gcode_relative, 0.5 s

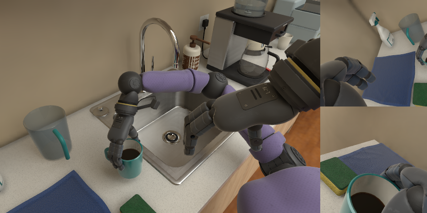R 582 -272 273, -21 14 -97, 52 85 1, 72, tips 16 1 106, 26 88 106, 7 88 106. L 406 -80 537, 0 0 -100, -100 0 0, 83, tips 17 11 104, 26 -92 107, 7 -92 107. Camera 509 146 789, -2 -78 -63, -100 0 3

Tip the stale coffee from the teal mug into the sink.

T1 G91 G1 X-23.9 Y-48.4 Z-4.2 A-0.7 B-1.9 C19.7 S56.7
